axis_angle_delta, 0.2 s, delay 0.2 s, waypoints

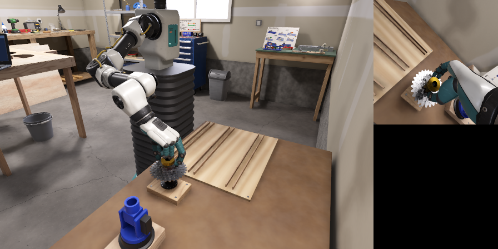R 456 -593 906, 0 0 -100, 98 21 0, 47, tips 15 16 124, 23 77 126, 7 79 126, -10 40 66, -22 39 59. Base. Camera 801 -1041 1300, -47 76 -44, 85 52 0

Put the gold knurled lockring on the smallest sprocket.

position: 0.1 -0.1 0.0; rotation: -0.01 0.00 1.00 27.8; gripper: 4.5; thumb: 0.0 0.0 0.0; index: 0.1 0.0 0.0; middle: 0.0 -0.3 -0.1; ring: 0.0 0.0 0.0; little: 0.0 0.0 0.0
base: 0.0 0.0 0.0
